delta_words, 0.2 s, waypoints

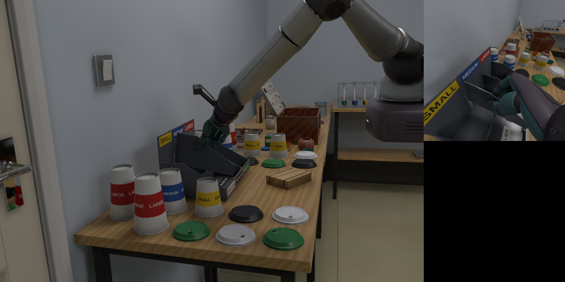R -51 285 1188, -56 82 16, 24 -2 97, 0, tips 14 39 124, 20 53 125, 3 52 123, -13 66 122, -28 68 109. Base. Camera 427, -1 22 97, 100 5 0

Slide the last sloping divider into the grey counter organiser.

R left 1 down 7 open 1t502514495i500493497m501494497l500499500 B500500500
